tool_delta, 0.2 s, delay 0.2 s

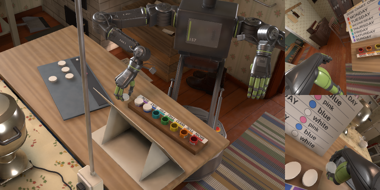R -34 1183 1308, 0 100 1, -77 0 -64, 34, tips 15 23 124, 24 71 125, 6 74 125, -10 43 56, -22 42 50. L 493 977 1163, 0 100 0, 26 0 96, 96, tips 15 12 123, 21 -106 124, 4 -106 125, -13 -107 122, -28 -104 102. Base. Camera 1262, 3 67 74, 100 -4 0

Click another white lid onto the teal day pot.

R596463500500500493485t502525492i499490497m499485495r500500500l500500500 L500500500500500500500
